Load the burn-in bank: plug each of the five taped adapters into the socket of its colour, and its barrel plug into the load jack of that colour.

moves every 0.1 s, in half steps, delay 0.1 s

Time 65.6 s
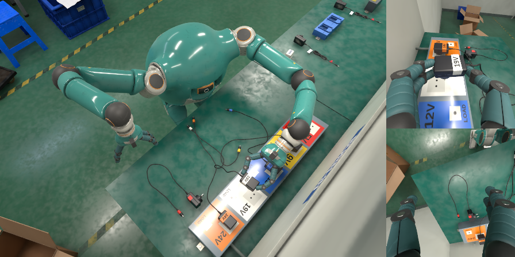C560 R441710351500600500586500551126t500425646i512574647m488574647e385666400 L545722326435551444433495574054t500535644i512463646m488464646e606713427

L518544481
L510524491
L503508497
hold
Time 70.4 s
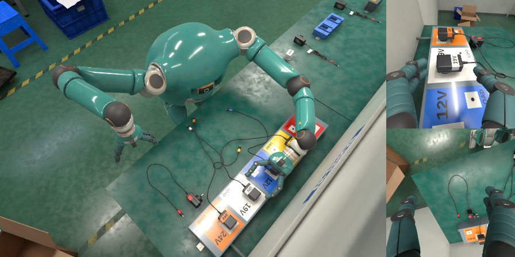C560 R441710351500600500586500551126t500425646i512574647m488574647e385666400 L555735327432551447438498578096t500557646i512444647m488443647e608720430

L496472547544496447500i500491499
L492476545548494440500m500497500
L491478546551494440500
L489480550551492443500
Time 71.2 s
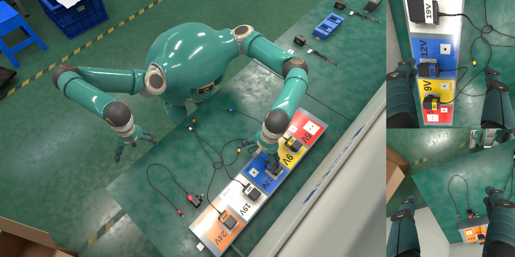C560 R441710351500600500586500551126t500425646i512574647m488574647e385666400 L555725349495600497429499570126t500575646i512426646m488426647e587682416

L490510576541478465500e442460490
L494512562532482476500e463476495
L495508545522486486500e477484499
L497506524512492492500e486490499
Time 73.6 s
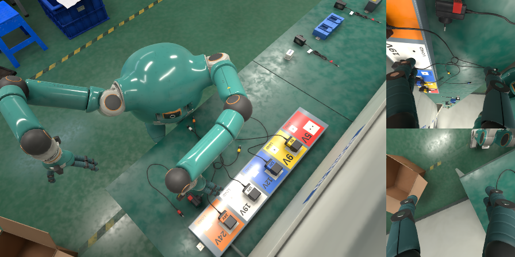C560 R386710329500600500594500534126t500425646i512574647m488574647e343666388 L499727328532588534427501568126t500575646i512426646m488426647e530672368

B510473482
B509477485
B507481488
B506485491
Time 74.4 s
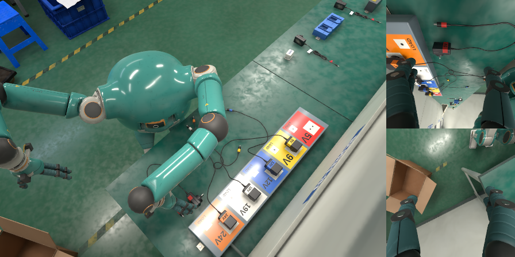C560 R365710324500600500596500527126t500425646i512574647m488574647e324666385 L479727315535588532432501573126t500575646i512426646m488426647e510672351

hold
hold
hold
hold
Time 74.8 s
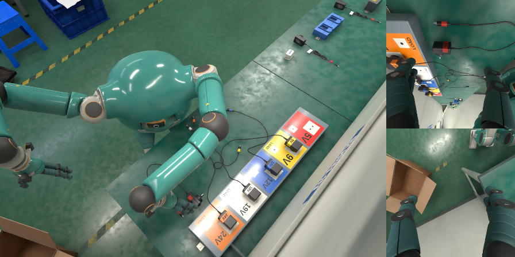C560 R366710324500600500596500527126t500425646i512574647m488574647e325666385 L479727315535588532432501573126t500575646i512426646m488426647e510672351

L500504500
L501522499e499502499
L503542497e497504497
L503546497500498500500e499510496
L501538499
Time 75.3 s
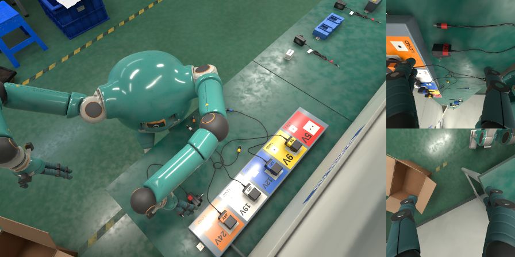C560 R366710324500600500596500527126t500425646i512574647m488574647e325666385 L479730315535588532432501573126t500575646i512426646m488426647e510673351

L501522499
hold
hold
hold
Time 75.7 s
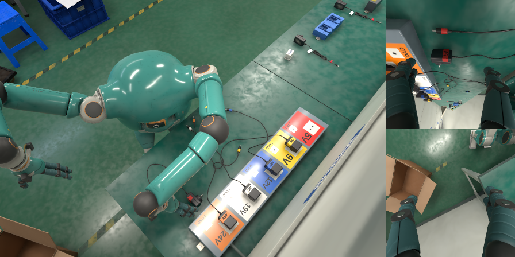C560 R366710324500600500596500527126t500425646i512574647m488574647e325666385 L480737315534588532431501573126t500575646i512426646m488426647e510675350

hold
hold
hold
L500498500
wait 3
L505514509501500501500
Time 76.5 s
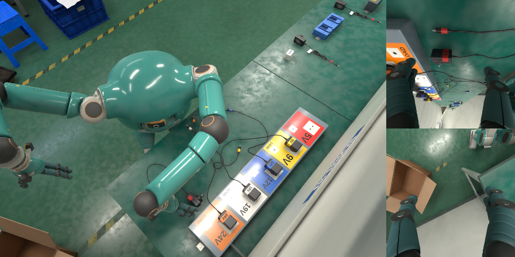C560 R366710324500600500596500527126t500425646i512574647m488574647e325666385 L480737315534588532431501573126t500575646i512426646m488426647e510675350

L509526516
L512530516
L511528515500498500500
L511526512
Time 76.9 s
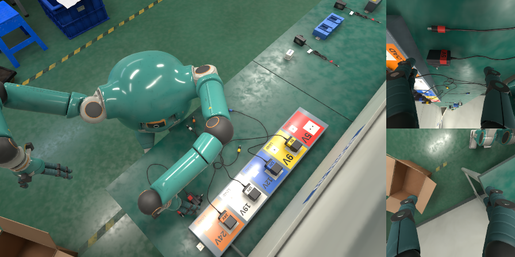C560 R366710324500600500596500527126t500425646i512574647m488574647e325666385 L482742318534588532431500572126t500575646i512426646m488426647e514676350

L508522509
L504512504
hold
hold
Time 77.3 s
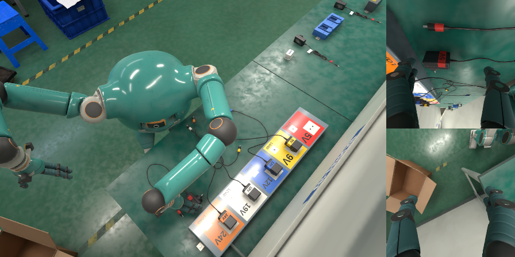C560 R366710324500600500596500527126t500425646i512574647m488574647e325666385 L483746319533588533431500572126t500575646i512426646m488426647e517677350

L507516505
L512530511
L514530512
L508522509
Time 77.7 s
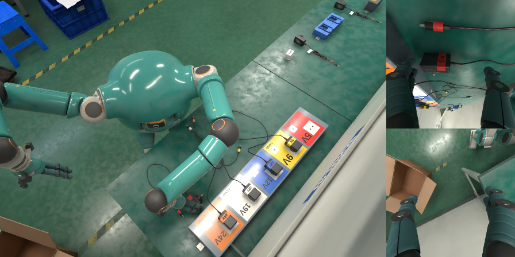C560 R366710324500600500596500527126t500425646i512574647m488574647e325666385 L485750321533588533431500572126t500575646i512426646m488426647e518678350

L504512504
L501504501
hold
hold
L490500509503500500500t500496500i500505501m500505500
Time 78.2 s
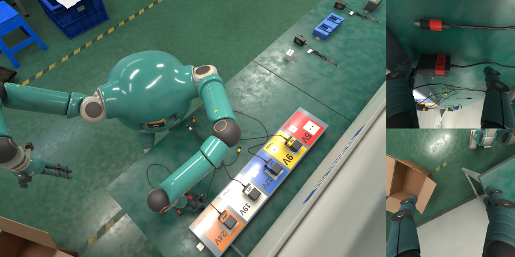C560 R366710324500600500596500527126t500425646i512574647m488574647e325666385 L486752321533588533431500572126t500575646i512426646m488426647e520680350

L482500519504500502500t500488500i500513501m500512500
L479500522504500504500i500512500m500507500e497492503
L481498520504500504500t500491499i500510499m500496499
L489498512503500503500t500493499i500495499
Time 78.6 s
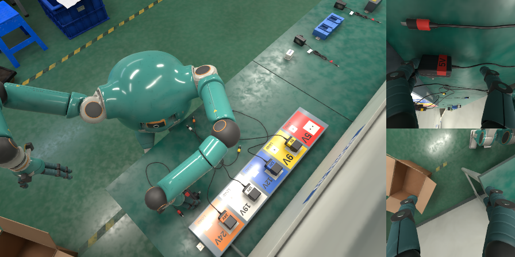C560 R366710324500600500596500527126t500425646i512574647m488574647e325666385 L483752324533588534431498572116t500567646i512434647m488433647e519679350

L500500500503500503500t500494500
L507502493504500504500t500494500m500498500
L509500492504500504500t500494500
L508500490503500503500t500494499
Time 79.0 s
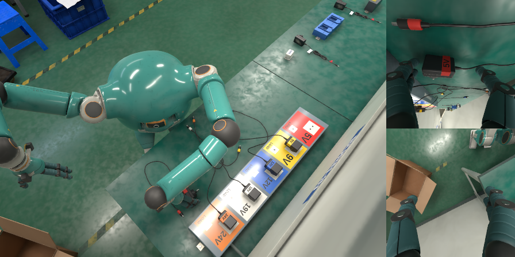C560 R366710324500600500596500527126t500425646i512574647m488574647e325666385 L482752326530588537431493572111t500557646i512432646m488427646e520679350

L508500490503500503500t500496500
L509500492504500502500
L509500492504500502500t500499500
L508500490503500503500t500499500
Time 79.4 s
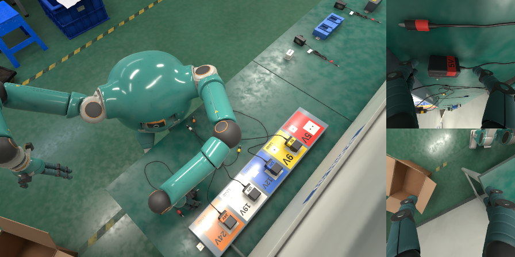C560 R366710324500600500596500527126t500425646i512574647m488574647e325666385 L484752324528588539431490572106t500552645i512432646m488426646e521681349

L508500490504500504500t500499500
L509500492504500504500t500507501i500504501m500504501
L509500492503500503500t500493502i500515503m500515504
L508500490503500503500t500502500i500508500m500508500
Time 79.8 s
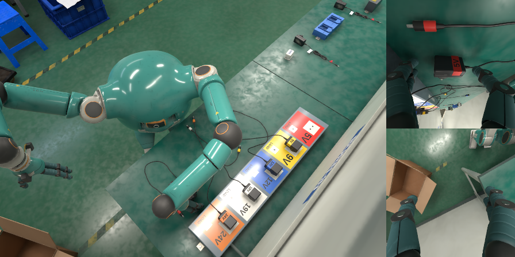C560 R366710324500600500596500527126t500425646i512574647m488574647e325666385 L485752322525587542431486571106t500552646i512432647m488427647e521682349

L508502490503500503500t500497499i500510499m500509499
Li500507499m500506498
L501500499i500510499m500509499
Lt500498500i500509500m500510500
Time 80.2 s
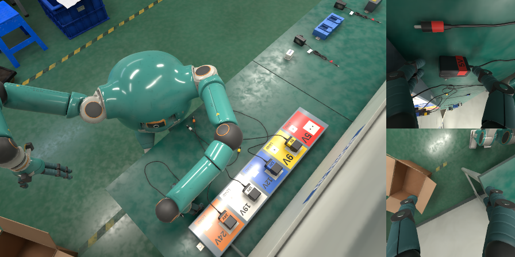C560 R366710324500600500596500527126t500425646i512574647m488574647e325666385 L487752320523587543432483571093t500551646i512444647m488439647e522684349

Lt500496500i500504500m500511500
Lt500499500i500504500m500504500
Lt500483499i500516499m500514500
L497498506t500500499i500505500m500504500
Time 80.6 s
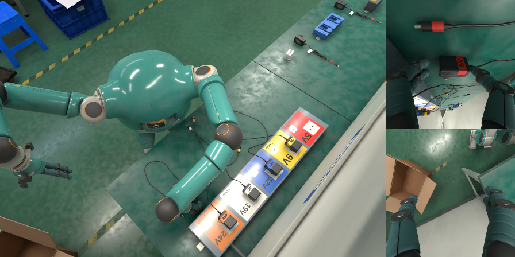C560 R366710324500600500596500527126t500425646i512574647m488574647e325666385 L487752320524587543432483571080t500549646i512453647m488451647e522684349

L492496510t500506500i500510500m500511500
L494498508m500512499
Li500501500m500511500
Lt500483499i500509499m500507499
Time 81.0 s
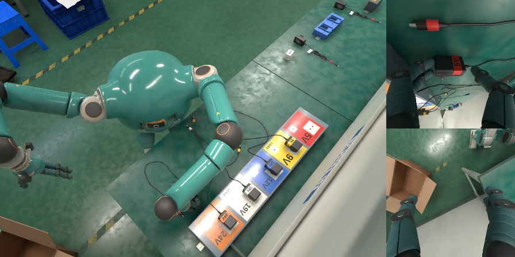C560 R366710324500600500596500527126t500425646i512574647m488574647e325666385 L486752322524587543432484571071t500550646i512463647m488461647e522683349

Lt500465494i500520495m500516496
Lt500453486i500532490m500526491
Lt500461487m500529491
L500500500t500460486i500533489m500533489
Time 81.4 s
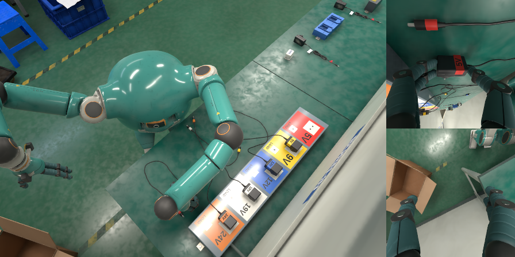C560 R366710324500600500596500527126t500425646i512574647m488574647e325666385 L486752322524587543432483571055t500540645i512468646m488467646e522683349

Lt500464489i500530491m500530491
Lt500483497i500514497m500514497
Lt500501500i500499500m500499500
Lt500502500i500498500m500498500
Lt500503500i500497500m500497500
Lt500503500i500497500m500497500
Lt500506500i500490500m500491500
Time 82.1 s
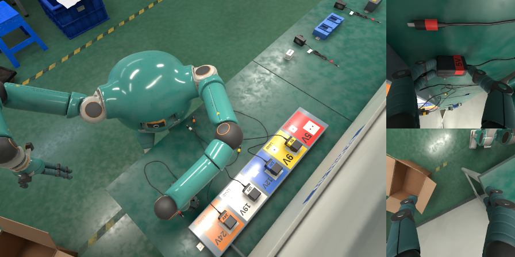C560 R366710324500600500596500527126t500425646i512574647m488574647e325666385 L486752322524587543432483571060t500542645i512465646m488464646e522683349

Lm500492500
Lt500502500i500493500
Lt500499500
hold
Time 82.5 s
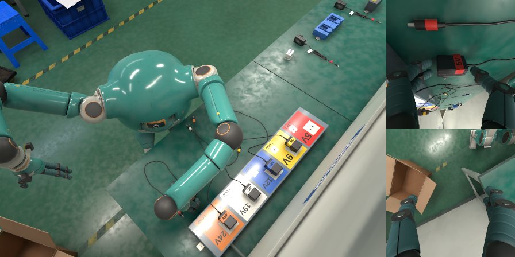C560 R366710324500600500596500527126t500425646i512574647m488574647e325666385 L486752322524587543432483571073t500547645i512457646m488457646e522683349

hold
hold
L499502501500506500500
L498502504500514500500
L497502506500518500500
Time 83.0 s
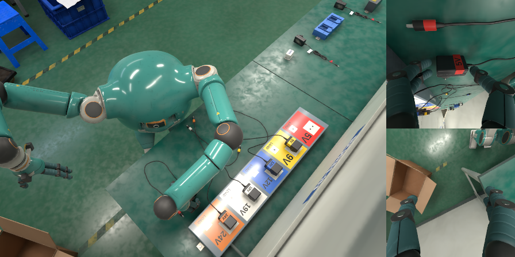C560 R366710324500600500596500527126t500425646i512574647m488574647e325666385 L486752322525587542434483573073t500546645i512456646m488456646e522683349

L497504506500518500500
L498504504500512500500
hold
L500500500
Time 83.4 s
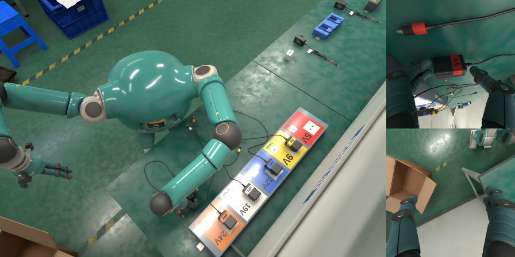C560 R366710324500600500596500527126t500425646i512574647m488574647e325666385 L485753323529587539442483580073t500546645i512456646m488456646e521683349

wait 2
Lt500493500i500506500m500506500
Lt500487500i500512500m500512500
Lt500491501i500508501m500508501
Lt500489499i500508499m500508499
Lt500476494i500518497m500516497
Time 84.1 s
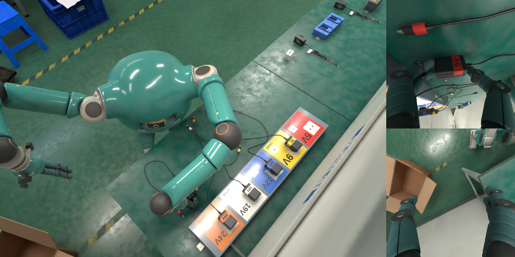C560 R366710324500600500596500527126t500425646i512574647m488574647e325666385 L485753323529587539442483580058t500538645i512462647m488464647e521683349

L500500500t500463486i500529492m500527492
Lt500463486i500530492m500527492
Lt500461485i500534490m500532491
hold
Lm500531491
Lt500463486i500533491
hold
Li500532491m500530492
L500492500
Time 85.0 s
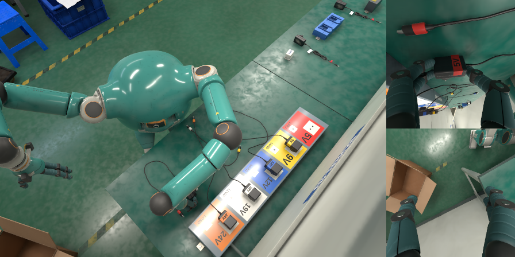C560 R366710324500600500596500527126t500425646i512574647m488574647e325666385 L485753323529587539442483580054t500535645i512463646m488465646e521683349

L500466500
L506440500499500501500e511464515
L524420500492498510500t500464487m500529492e538446527
L548414500482496522500e582436550
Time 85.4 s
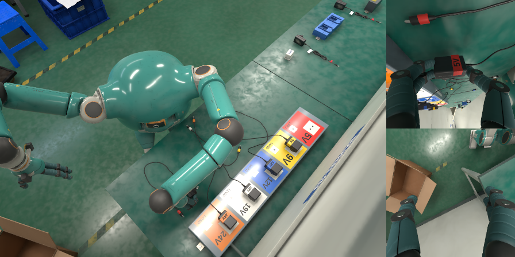C560 R366710324500600500596500527126t500425646i512574647m488574647e325666385 L486744323528588538442484580054t500535645i512463646m488465646e522679350

L579426501469494534500e631440579
L602438502462492542500e658464603
L609446501459490547500e660494620
L610452500459490547500e643516632
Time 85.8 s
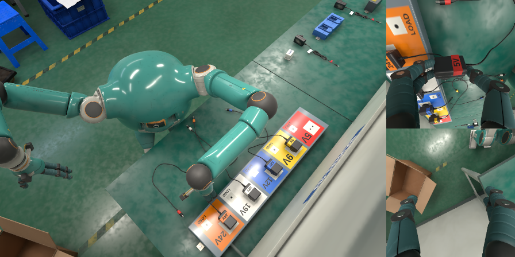C560 R366710324500600500596500527126t500425646i512574647m488574647e325666385 L504728322501599516442488581054t500535645i512463646m488465646e548667367

L612458501458492546500e623532639
L610464503458494546500e601544638
L610470500458494549500e577548633
L610476500458496549500
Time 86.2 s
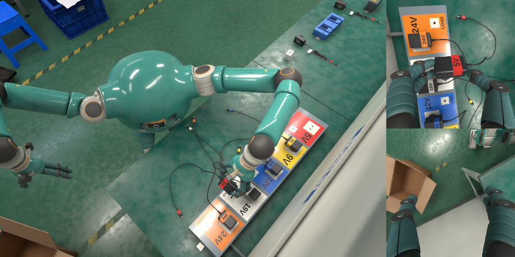C560 R366710324500600500596500527126t500425646i512574647m488574647e325666385 L525720322469594487441492581054t500535645i512463646m488465646e576673396

L610480500458496546500
L606486501458496543500
L595490501463498539500
L579492498469498534500
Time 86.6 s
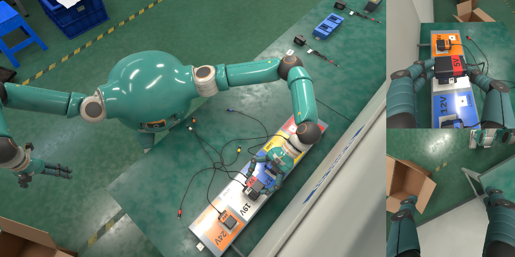C560 R366710324500600500596500527126t500425646i512574647m488574647e325666385 L551715322438565456440498580054t500535645i512463646m488465646e585683420

L557494497476498524500
L538498498482500516500
L517498501
hold
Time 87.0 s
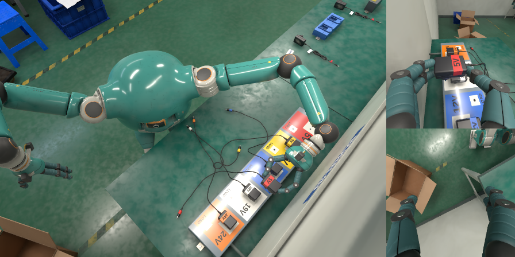C560 R366710324500600500596500527126t500425646i512574647m488574647e325666385 L562713321430546446440501580054t500535645i512463646m488465646e585685425

L499498499500500500500
L499500499
B499501500
B497503500
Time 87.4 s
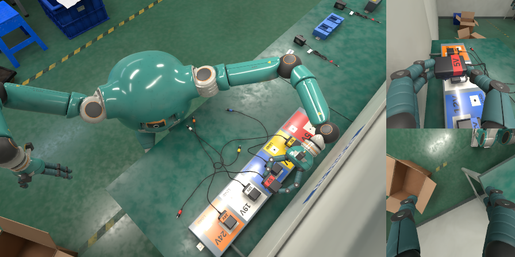C560 R366710324500600500596500527126t500425646i512574647m488574647e325666385 L562713321429545446440502580054t500535645i512463646m488465646e585686425

B494507500
B490511500
B486515500
B482519501
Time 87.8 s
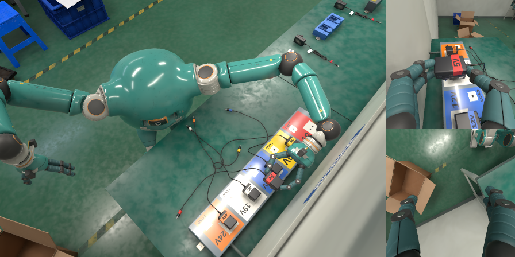C560 R368710328500600500596500527126t500425646i512574647m488574647e327666388 L564713325429545446440501580054t500535645i512463646m488465646e587686429

B478523501
B475526501
B473528500
B470531500
